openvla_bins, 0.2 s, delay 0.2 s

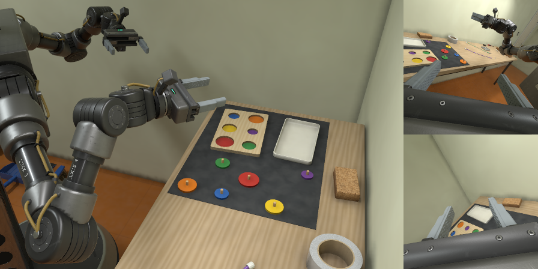R 24 -100 920, 86 -22 47, 47 68 -56, 67. L -245 -286 1333, 45 60 -66, -87 13 -47, 110. Camera 778, 1 -81 -58

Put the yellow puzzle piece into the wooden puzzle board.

149 153 138 126 127 132 69 128 128 128 128 128 128 255
